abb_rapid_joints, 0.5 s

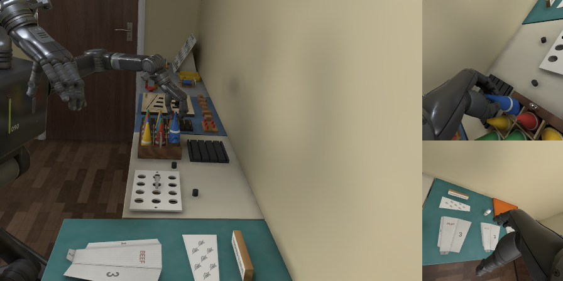R joints 143 63 -82 104 -86 108 -131, 400 -320 435, 0 0 -100, 99 -15 0, 96, tips 15 -12 123, 21 106 124, 4 106 125, -13 107 122, -28 104 102. L joints 131 87 -116 111 84 -58 16, 471 414 168, 5 -1 -100, -98 18 -5, 12, tips 15 -33 124, 24 -60 125, 6 -61 125, -10 -43 56, -22 -42 51. Torso joints 212. Base. Camera 819 -1018 680, -12 92 -38, 98 17 10
T_ROB_R: MoveAbsJ [142.9,62.5,-81.6,104.1,-85.6,108.3,-131.2], vmax, fine, tool0;
T_ROB_R: g_MoveTo 96.0;
T_ROB_R: Set_thumb [15.0,-12.0,123.1];
T_ROB_R: Set_index [21.1,105.6,124.2];
T_ROB_R: Set_middle [4.0,106.3,125.3];
T_ROB_R: Set_ring [-12.5,106.7,121.6];
T_ROB_R: Set_little [-28.1,104.4,102.2];
T_ROB_L: MoveAbsJ [131.4,87.3,-116.0,110.8,84.3,-58.4,15.6], vmax, fine, tool0;
T_ROB_L: g_MoveTo 11.8;
T_ROB_L: Set_thumb [14.7,-33.3,124.5];
T_ROB_L: Set_index [23.5,-59.6,124.9];
T_ROB_L: Set_middle [5.7,-60.6,125.4];
T_ROB_L: Set_ring [-10.1,-42.9,55.8];
T_ROB_L: Set_little [-21.9,-41.8,51.1];
Set_torso [212.3];
Set_base [0.0,0.0,0.0];

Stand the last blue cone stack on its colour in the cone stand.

T_ROB_L: MoveAbsJ [130.5,87.4,-116.3,111.0,83.7,-57.4,15.8], vmax, fine, tool0;
T_ROB_L: g_MoveTo 0.0;
T_ROB_L: Set_thumb [14.9,-41.2,122.4];
T_ROB_L: Set_index [23.3,-55.7,123.9];
T_ROB_L: Set_middle [5.9,-55.5,123.4];
T_ROB_L: Set_ring [-10.1,-42.7,56.0];
T_ROB_L: Set_little [-21.3,-41.0,51.8];
